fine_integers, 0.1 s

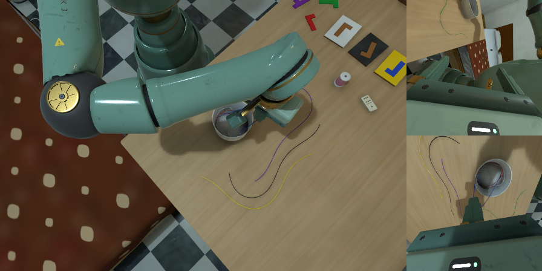R 434 -409 153, -1 0 -100, -91 42 1, 0. L 372 34 191, -37 -82 -43, -61 -14 78, 110. Camera 387 -608 666, -13 23 -96, 97 23 -8
43364,-40874,15340,16930,-26425,-77,0,37192,3405,19121,17972,-9208,668,11000

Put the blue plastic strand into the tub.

40835,-45016,14289,9784,-29845,42,0,37160,3396,19123,17967,-9210,668,11000
